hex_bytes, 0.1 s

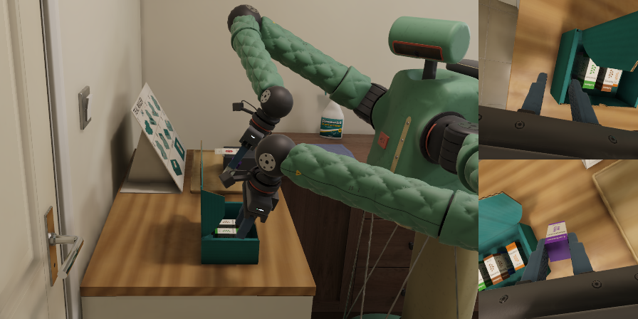R 8 493 1368, -51 86 4, 19 6 98, 28. L 26 531 1046, -31 92 25, -5 -28 96, 32. Camera 647, 1 33 94, 100 -4 0

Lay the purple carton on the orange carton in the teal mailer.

7C56D07EE822845779C197E981280D865820819B58
